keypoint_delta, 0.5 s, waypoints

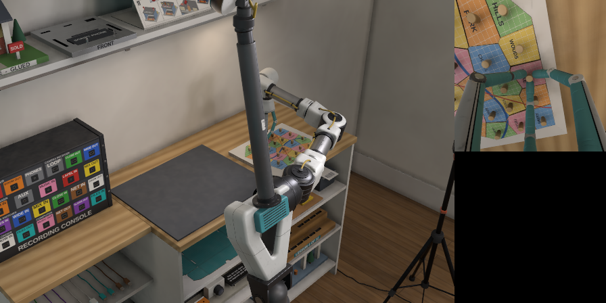R 166 1300 2194, 0 100 0, -1 0 100, 11, tips 0 -14 199, 10 5 200, -10 5 199. Base. Camera 1332, 0 53 85, 100 0 0

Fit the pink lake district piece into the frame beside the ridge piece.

R505475495500500466500500534t500481500i517510500m483510500 B500500500
